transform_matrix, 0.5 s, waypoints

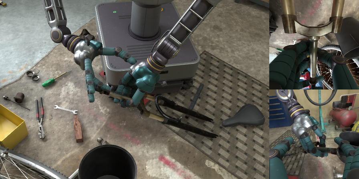R 472 -244 427, 72 69 -13, 68 -73 -10, 163, tips 0 -98 232, 37 164 206, 0 94 235, -37 165 205. L 540 -221 299, 8 -51 -86, 99 -3 11, 0, tips 0 11 231, 37 -3 234, 0 -12 235, -37 -3 233. Camera 1372 -420 1402, -62 18 -76, 20 98 7
right matrix: 0.158 0.679 0.717 0.472 0.018 -0.728 0.686 -0.244 0.987 -0.096 -0.127 0.427; gripper: 0.163; thumb: 0.000 -0.098 0.232; index: 0.037 0.164 0.206; middle: 0.000 0.094 0.235; ring: -0.037 0.165 0.205
left matrix: 0.080 0.994 0.076 0.540 0.861 -0.030 -0.507 -0.221 -0.502 0.106 -0.858 0.299; gripper: 0.000; thumb: 0.000 0.011 0.231; index: 0.037 -0.003 0.234; middle: 0.000 -0.012 0.235; ring: -0.037 -0.003 0.233

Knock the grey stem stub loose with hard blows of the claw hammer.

right matrix: 0.155 0.682 0.715 0.473 0.036 -0.727 0.686 -0.240 0.987 -0.080 -0.137 0.425; gripper: 0.202; thumb: 0.000 -0.114 0.232; index: 0.037 0.165 0.206; middle: 0.000 0.122 0.232; ring: -0.037 0.163 0.207
left matrix: 0.075 0.994 0.075 0.539 0.866 -0.028 -0.499 -0.219 -0.495 0.103 -0.863 0.302; thumb: 0.000 -0.005 0.223; index: 0.037 0.005 0.230; middle: 0.000 0.000 0.230; ring: -0.037 0.002 0.231
